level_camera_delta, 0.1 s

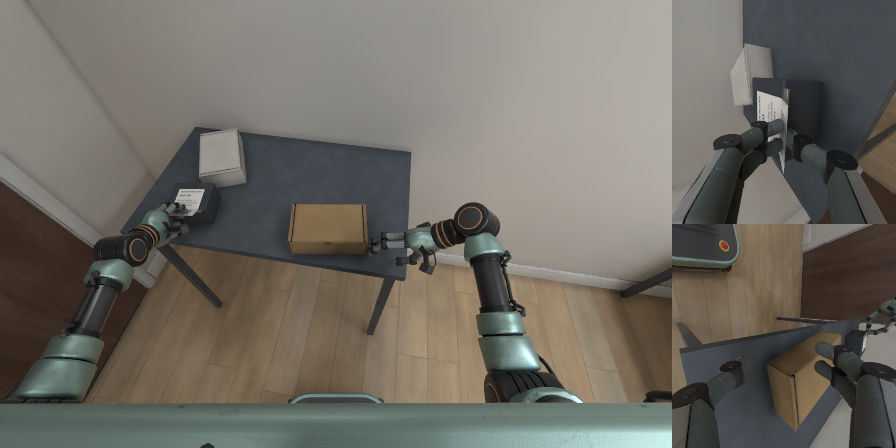R 121 648 352, -70 71 6, -71 -71 6, 68, tips 0 -43 145, 12 42 146, -12 42 147. L -438 654 488, 1 56 83, 0 83 -56, 0, tips 0 6 144, 12 -7 147, -12 -7 146. Base. Head 0 55. Camera 1523, 0 82 57, 100 0 0

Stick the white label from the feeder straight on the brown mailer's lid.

R500499499500500500500t500500500i500500500m500500500 L500481483500500500500t500490495i500511495m500509496 B500500500 E500500
